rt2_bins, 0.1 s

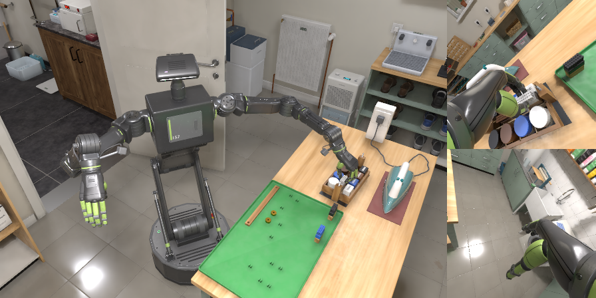R 521 -396 350, 0 0 -100, 99 -16 0, 96, tips 15 -12 123, 21 106 124, 4 106 125, -13 107 122, -28 104 102. L 495 632 112, 1 2 -100, -87 -49 -2, 16, tips 15 -31 124, 24 -61 125, 6 -62 125, -10 -43 56, -22 -42 51. Base. Camera 1384 -305 1256, -72 28 -64, 36 93 0

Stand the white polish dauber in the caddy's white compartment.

0 128 128 128 128 128 128 0 128 128 128 128 128 128 128 128 128 128 128 128 128 128 128 128 128 123 128 128 128 252 128 128 128 128 128 128 128 128 128 128 128 128 128 128 128 128 128 128
